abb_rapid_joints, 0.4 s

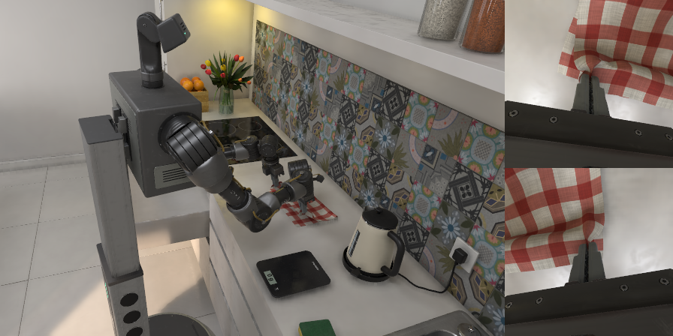R joints 31 -5 -8 75 -56 -94 66, 601 -111 425, 26 0 -97, -1 -100 0, 2. L joints 27 -5 -16 80 -23 -93 39, 602 104 425, 26 0 -97, 0 -100 0, 2. Torso joints 943. Base. Camera -237 -1069 1323, 45 74 -50, 87 -49 6
T_ROB_R: MoveAbsJ [31.0,-5.3,-8.3,75.2,-56.5,-93.6,66.2], vmax, fine, tool0;
T_ROB_R: g_MoveTo 2.3;
T_ROB_L: MoveAbsJ [27.5,-5.0,-15.6,80.0,-22.9,-93.5,39.3], vmax, fine, tool0;
T_ROB_L: g_MoveTo 2.5;
Set_torso [943.2];
Set_base [0.0,0.0,0.0];

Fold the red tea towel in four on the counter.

T_ROB_R: MoveAbsJ [30.4,-5.2,-11.5,73.1,-53.4,-92.8,68.9], vmax, fine, tool0;
T_ROB_R: g_MoveTo 0.2;
T_ROB_L: MoveAbsJ [27.9,-4.8,-13.3,76.2,-24.6,-91.8,35.8], vmax, fine, tool0;
T_ROB_L: g_MoveTo 0.0;
